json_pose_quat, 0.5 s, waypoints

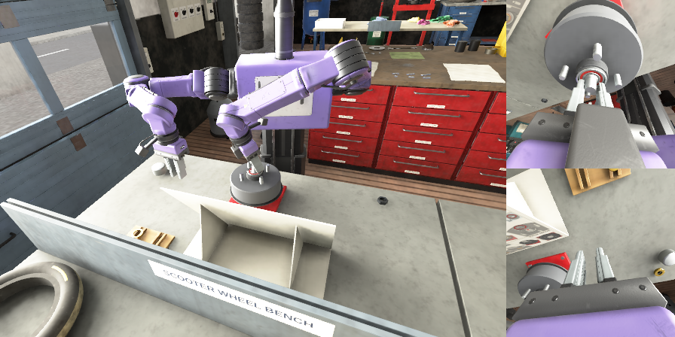R 375 -342 176, 0 1 -100, -38 -93 -1, 22. L 297 -93 147, -17 30 -94, -88 -47 1, 25. Base. Camera 1030 -16 672, -80 -10 -59, -8 99 -7
{"right": {"position": [0.375, -0.342, 0.176], "rotation": [0.005, -0.981, 0.192, 0.001], "gripper": 0.022}, "left": {"position": [0.297, -0.093, 0.147], "rotation": [0.085, -0.845, 0.507, 0.150], "gripper": 0.025}, "base": [0.000, 0.000, 0.000]}

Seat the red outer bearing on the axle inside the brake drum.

{"right": {"position": [0.375, -0.343, 0.176], "rotation": [0.005, -0.981, 0.192, 0.002]}, "left": {"position": [0.298, -0.095, 0.145], "rotation": [0.089, -0.845, 0.505, 0.149]}}
